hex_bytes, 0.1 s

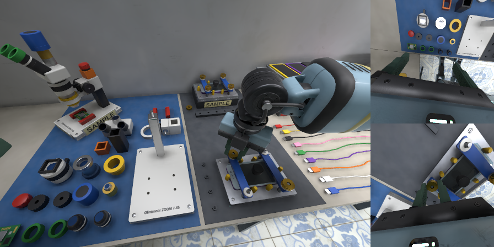R 143 352 228, -1 100 0, 85 1 -52, 27. L -305 147 103, -1 100 1, 100 1 3, 110. Base. Camera 411, 0 71 71, 100 0 0

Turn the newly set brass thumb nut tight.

8008008007F77FBA9ADF2800800800800800800000800800800
